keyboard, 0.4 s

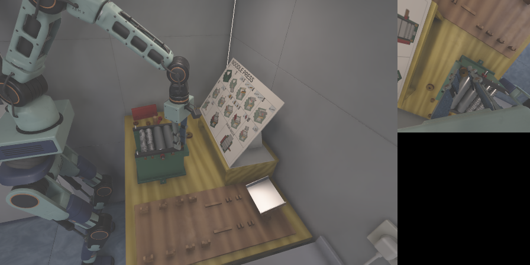R -49 525 607, 0 100 0, -50 0 -87, 23. Base. Camera 700, 3 62 79, 100 -4 0

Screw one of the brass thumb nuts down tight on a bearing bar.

> a1 e45 x11
